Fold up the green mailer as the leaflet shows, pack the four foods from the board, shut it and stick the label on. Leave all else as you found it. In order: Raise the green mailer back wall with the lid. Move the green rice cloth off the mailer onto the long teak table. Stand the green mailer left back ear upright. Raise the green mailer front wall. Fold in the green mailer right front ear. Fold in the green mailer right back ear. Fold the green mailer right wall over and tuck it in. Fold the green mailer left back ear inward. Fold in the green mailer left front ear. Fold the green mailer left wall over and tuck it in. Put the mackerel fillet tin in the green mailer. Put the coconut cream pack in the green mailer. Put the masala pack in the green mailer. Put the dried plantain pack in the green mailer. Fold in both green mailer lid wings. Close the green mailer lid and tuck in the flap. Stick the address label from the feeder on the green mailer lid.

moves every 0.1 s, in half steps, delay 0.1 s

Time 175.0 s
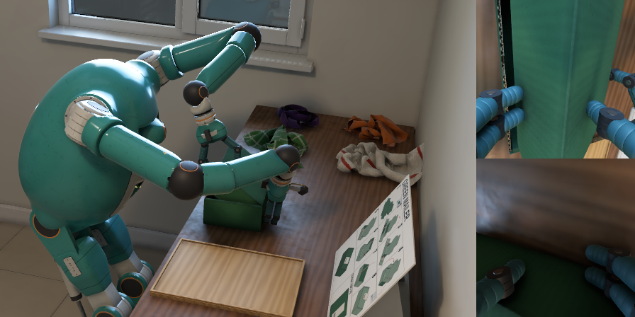C523 R542723678491590543495543410057t500462645i512536646m488536646e486670611 L509699692544589489588454485056t500536645i512462647m488463647e519619759

L493526503i500504499m500504499
L502508501499498497500
Lt500498500i500502500m500502500
Lt500499500i500501500m500501500
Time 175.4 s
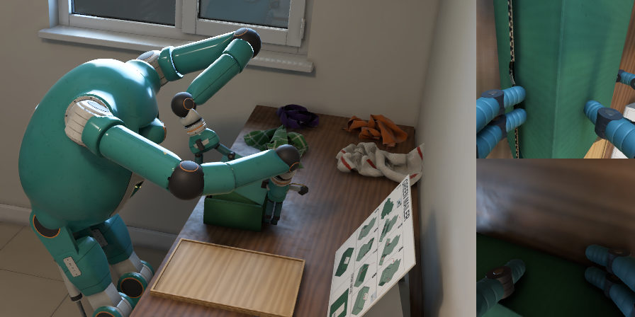C523 R542723678491590543495543410057t500462645i512536646m488536646e486670611 L507704692552584487583447486054t500535645i512464646m488465646e519621751

L502500501501500503500t500501500
L500500500502500515500i500500499m500501500
L498498499505498529500t500501500i500500499m500501500
L497498498507498538500i500500501e510506537
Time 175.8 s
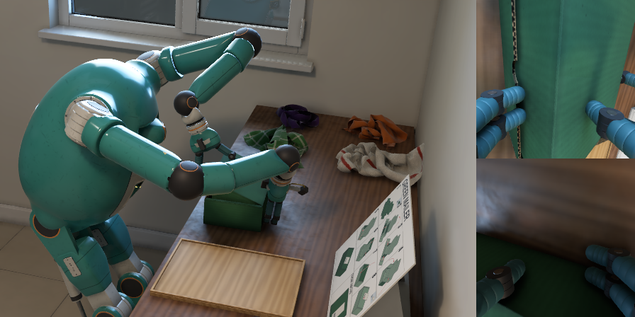C523 R542723678491590543495543410057t500462645i512536646m488536646e486670611 L507704692545588488587453486056t500537645i512464646m488465646e519622753

L495500497506498539500i500500501m500499500
L495502497506500539500
R500502500 L497506498506500539500
L499510497504500538500t500498500
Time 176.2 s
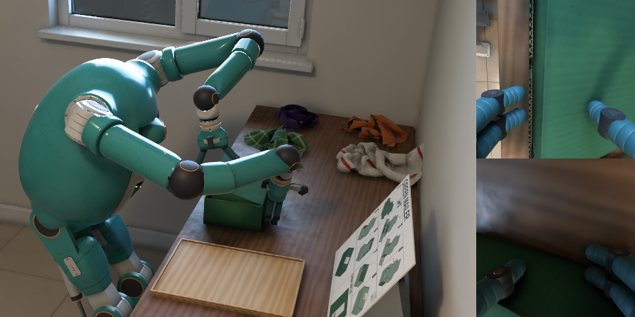C523 R542723678491590543495543410057t500462645i512536646m488536646e486670611 L505704692518598494597481485057t500539645i512464647m488464646e522625760

L498514499504502535500
L498518499503502528500t500497500
L498520499503500518500
L498514499502500508500
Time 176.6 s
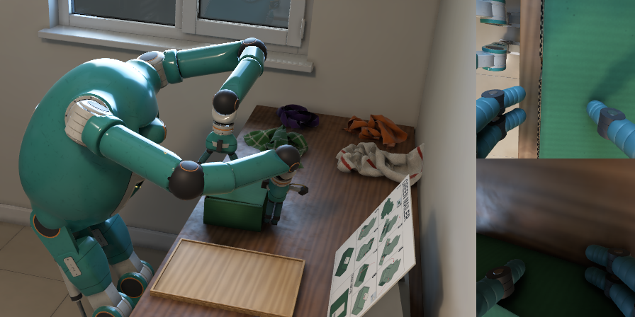C523 R543723678491590543495543410057t500462645i512536646m488536646e486670611 L505707692495600497599504484057t500538645i512464647m488464646e524632764

L500506500501500503500t500498500
hold
hold
R521472490t500507500i500493500m500495500 L501478503502502501500t500492500i500508500m500507500
R538444477499504497500t500511500i500490500 L506454506502508501500t500488500i500512500m500512500
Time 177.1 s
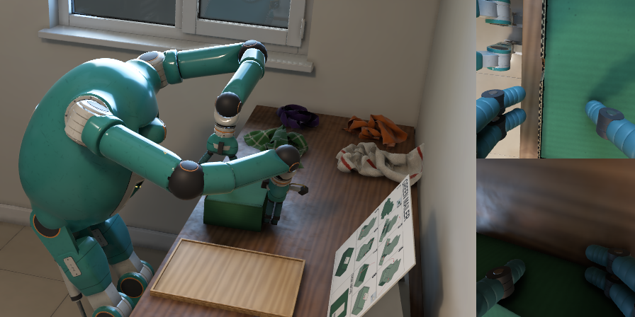C523 R543723678491590543495543410057t500462645i512536646m488536646e486670611 L505708692493600497599506484056t500537645i512464647m488464646e525634764

R528442471499520497500t500505500i500495500 L517452518497522501500t500489500i500512500m500512500
R509458468499536497500t500505500i500495500m500495500 L524466529497538501500t500496499i500503499m500503500
R502464468499542497500i500497500m500495500 L531474537498546499500t500488497i500509498m500508498
R499466468499546497500m500495500 L535478539498550499500t500497499i500503499m500502499e497494546
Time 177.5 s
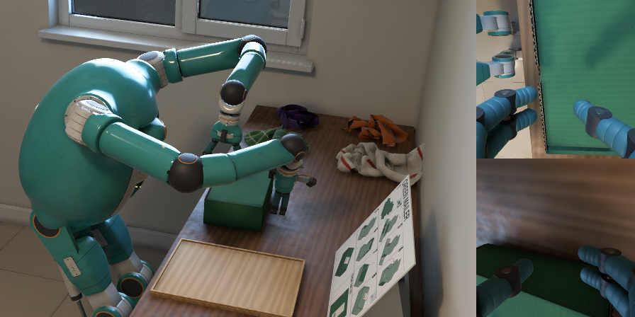C523 R548712672499590543482542411043t500470645i512529647m488531646e485664608 L508699696492600498594507468033t500525645i512475647m488475646e524631769

R499466468500546496500t500505499i500496499m500496499 L534480540498552499500t500491498i500508499m500508499
R497466467500546496500t500501500i500499500m500499500 L534478540497550498500t500504502i500499501m500499501
R494466468499546497500 L534478540497550498500i500498501
R492466469499546497500 L534480540498552499500
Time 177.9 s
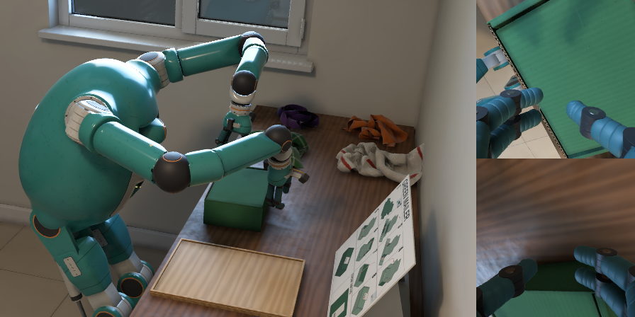C523 R548705664517590540454543422034t500474645i512525646m488526646e477659598 L515694705493600499576505435021t500519644i512480646m488480645e524631779

R485466467499546497500 L534480540498552499500
R477466466499546497500 L534480540498552499500
R465466466499546497500 L534480540498552499500
R459466464499546497500 L534480540497550498500
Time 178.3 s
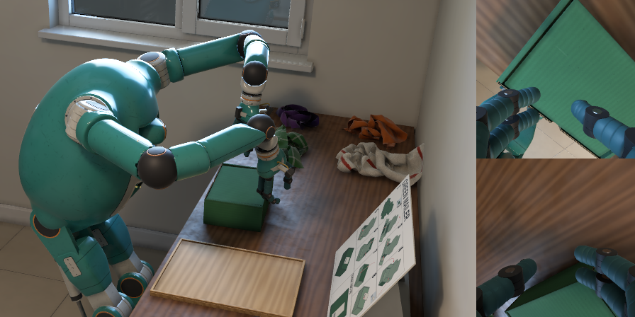C523 R545697657532590531431544443036t500473645i512526646m488527646e469653591 L523690714493600500544503410029t500524646i512478647m488477646e522632788

R454466464499546497500 L535478539497550498500e488494533
R453466465499546497500 L535478541498552499500
R450468466499546497500 L534480540498552499500
R454468468499542497500 L531480537497548498500
